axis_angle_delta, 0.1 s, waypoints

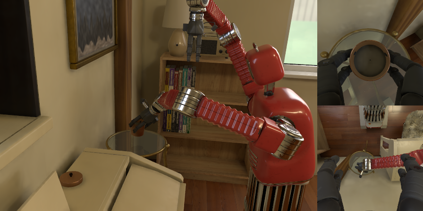R 417 -70 1224, 0 0 -100, 0 100 0, 126, tips 18 -74 147, 18 74 147, -18 74 147, -18 -74 147. L 677 -164 830, 58 -34 -74, -50 -87 0, 61, tips 19 38 146, 18 -39 147, -18 -38 147, -18 38 147. Camera 400 1224 1432, 12 -94 -33, -99 -14 3

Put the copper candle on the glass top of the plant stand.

right position: 0.0 -0.1 0.0
left position: 0.4 0.1 -3.2; rotation: 0.58 0.82 0.01 6.4; gripper: 4.6; thumb: 0.0 -0.9 -0.1; index: 0.0 1.4 -0.2; middle: 0.0 1.5 -0.3; ring: 0.0 -1.4 -0.2
